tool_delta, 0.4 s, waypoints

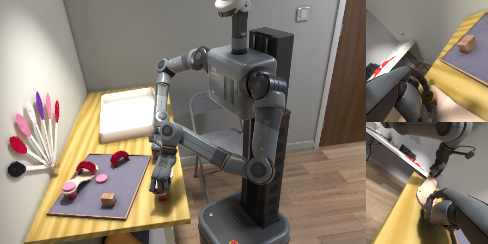R -156 825 1062, -3 93 -36, -9 -36 -93, 0, tips 35 77 94, 30 111 120, 6 40 65, -13 38 59. L -138 762 831, 0 100 -1, 33 1 94, 17, tips 17 -23 108, 26 -69 109, 6 -44 75, -13 -40 66. Base. Camera 815, -4 50 87, 100 8 0

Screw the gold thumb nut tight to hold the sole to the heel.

R499498504501500500500t500500500i500495502m500500500r500500500 L503498501499499501491t500496500i499508500m500500500r500500500 B500500500
